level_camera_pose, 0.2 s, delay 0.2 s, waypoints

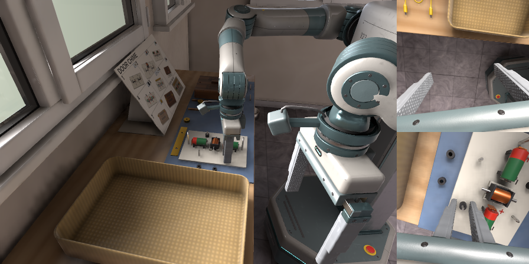R 93 569 626, 0 100 0, -1 0 100, 26. L 185 376 258, 0 100 0, -6 0 100, 128. Base. Camera 1351, 0 60 80, 100 0 0
R523642407500600500499500600026 L546594315500600500494500600128 B500500500

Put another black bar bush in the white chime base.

R523633406500600500500500600026 L546594314500600500494500600128 B501500500
